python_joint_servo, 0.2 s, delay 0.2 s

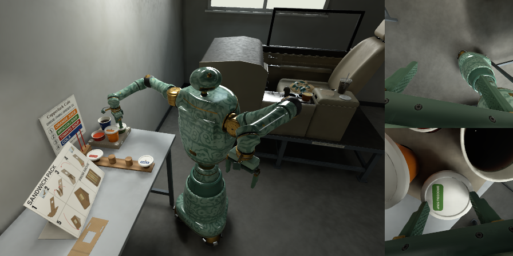R joints 91 102 -99 94 -117 91 -23, 298 -619 96, -1 0 -100, -20 -98 0, 74. L joints 13 132 -3 105 164 -103 41, 353 448 372, 0 0 -100, 0 -100 0, 110. Torso joints 346. Base. Camera 955 739 1072, -60 -55 -58, -68 73 1
right.servo_j([1.588, 1.773, -1.720, 1.642, -2.041, 1.589, -0.402])
right.gripper.move(0.074)
left.servo_j([0.234, 2.309, -0.047, 1.832, 2.863, -1.791, 0.722])
left.gripper.move(0.110)
torso.move(0.346)
base.move(0.000, 0.000, 0.000)

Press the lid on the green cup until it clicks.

right.servo_j([1.579, 1.765, -1.745, 1.636, -2.023, 1.547, -0.383])
